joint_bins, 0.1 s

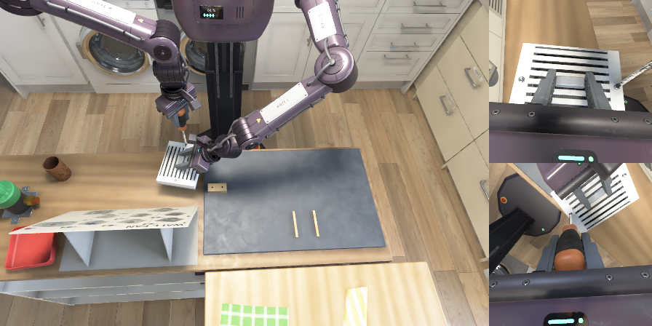R joints 116 39 -121 134 -66 4 -47, 333 -141 237, 0 0 -100, 73 -68 1, 29. L joints 77 13 -122 83 -10 17 -117, 400 -155 103, -17 -76 -63, -98 21 0, 39. Torso joints 897. Base. Camera 916 -11 1000, -48 6 -87, 6 100 4

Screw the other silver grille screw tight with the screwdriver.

125 130 132 128 125 126 171 0 128 128 128 128 128 128 128 69 128 128 128 128
